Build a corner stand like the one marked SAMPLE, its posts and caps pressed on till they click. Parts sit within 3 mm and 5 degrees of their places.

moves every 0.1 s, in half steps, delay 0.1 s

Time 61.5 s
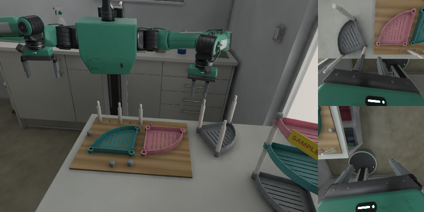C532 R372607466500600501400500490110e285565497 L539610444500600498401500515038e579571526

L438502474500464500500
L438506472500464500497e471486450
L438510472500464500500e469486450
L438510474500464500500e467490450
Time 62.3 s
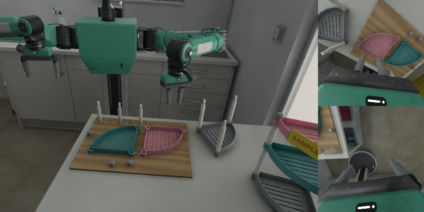C532 R372607466500600501400500490110e285565497 L514614431501600499407500464035e567567508

L438520474498464502500
L440522474500464500500
L440526474500464500500e455500455
L440526474498464500500
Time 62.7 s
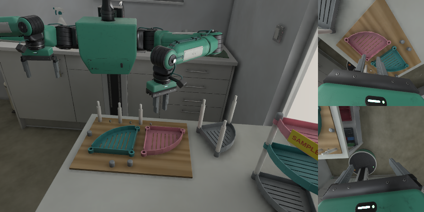C532 R372607466500600501400500490110e285565497 L499620424500600500423500436032e556567496

L440526472498464500500
L440530474500466500500
L440532474500464500500
L440532474498464500500
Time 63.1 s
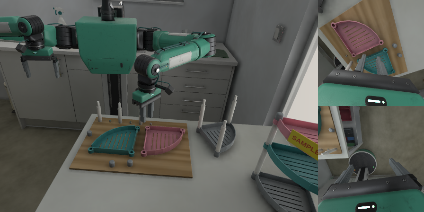C532 R372607466500600501400500490110e285565497 L486627417501600500443500418032e546569487

L440534474498464500500e445512463
L440536474498464502500e441510464
L440538474498464502500
L440542474498464500500
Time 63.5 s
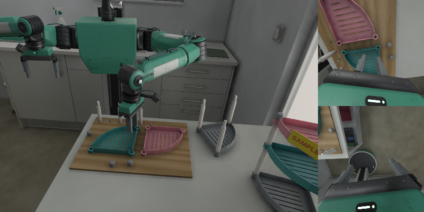C532 R372607466500600501400500490110e285565497 L474634412500600499465499406032e537571481

L442548474500466500500
L448552477500470500500
L467552486498480500500
L488540497498490500500
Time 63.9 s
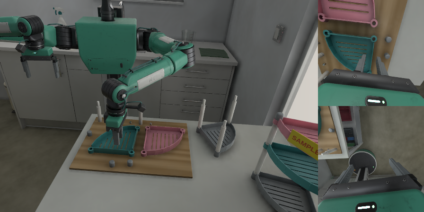C532 R371607466500600501400500490110e285565497 L461645405501600500490500401032e524577474

L498522502
L502506502
hold
hold
